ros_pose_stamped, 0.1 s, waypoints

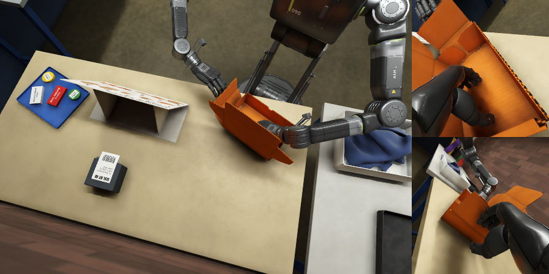R 414 -168 903, 18 51 -84, 2 85 52, 41, tips 15 19 125, 21 75 126, 4 75 125, -12 75 122, -28 77 109. L 446 93 816, 1 -1 -100, 11 99 -1, 75, tips 16 -1 124, 21 -92 126, 5 -89 125, -12 -91 121, -27 -93 108. Base. Camera 866 85 1818, -26 -19 -95, -54 84 -2
right_pose: {position: {x: 0.4136, y: -0.1684, z: 0.9033}, orientation: {x: 0.035, y: 0.959, z: 0.270, w: 0.083}}
right_gripper: {position: 0.0414}
right_thumb: {thumb_x: 0.0153, thumb_y: 0.0185, thumb_z: 0.1246}
right_index: {index_x: 0.0209, index_y: 0.0748, index_z: 0.1256}
right_middle: {middle_x: 0.0039, middle_y: 0.0752, middle_z: 0.1254}
right_ring: {ring_x: -0.0123, ring_y: 0.0753, ring_z: 0.1216}
right_little: {little_x: -0.0276, little_y: 0.0774, little_z: 0.1093}
left_pose: {position: {x: 0.4456, y: 0.0929, z: 0.8164}, orientation: {x: 0.057, y: 0.998, z: -0.005, w: 0.005}}
left_gripper: {position: 0.0746}
left_thumb: {thumb_x: 0.0158, thumb_y: -0.0008, thumb_z: 0.1238}
left_index: {index_x: 0.0207, index_y: -0.0916, index_z: 0.1256}
left_middle: {middle_x: 0.0046, middle_y: -0.0893, middle_z: 0.1247}
left_ring: {ring_x: -0.0124, ring_y: -0.0909, ring_z: 0.1213}
left_little: {little_x: -0.0272, little_y: -0.0926, little_z: 0.1077}
base: {forward: 0.0000, left: 0.0000, turn_left: 0.000}

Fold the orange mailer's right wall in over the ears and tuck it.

right_pose: {position: {x: 0.4188, y: -0.1264, z: 0.9172}, orientation: {x: 0.035, y: 0.959, z: 0.268, w: 0.081}}
right_gripper: {position: 0.0422}
right_thumb: {thumb_x: 0.0157, thumb_y: 0.0191, thumb_z: 0.1238}
right_index: {index_x: 0.0208, index_y: 0.0744, index_z: 0.1256}
right_middle: {middle_x: 0.0039, middle_y: 0.0754, middle_z: 0.1255}
right_ring: {ring_x: -0.0123, ring_y: 0.0754, ring_z: 0.1216}
right_little: {little_x: -0.0276, little_y: 0.0775, little_z: 0.1093}
left_pose: {position: {x: 0.4428, y: 0.0955, z: 0.8018}, orientation: {x: 0.058, y: 0.998, z: -0.001, w: 0.002}}
left_gripper: {position: 0.0709}
left_thumb: {thumb_x: 0.0148, thumb_y: -0.0050, thumb_z: 0.1245}
left_index: {index_x: 0.0206, index_y: -0.0899, index_z: 0.1256}
left_middle: {middle_x: 0.0044, middle_y: -0.0909, middle_z: 0.1253}
left_ring: {ring_x: -0.0124, ring_y: -0.0911, ring_z: 0.1213}
left_little: {little_x: -0.0272, little_y: -0.0917, little_z: 0.1077}
base: {forward: -0.0001, left: 0.0005, turn_left: 0.000}
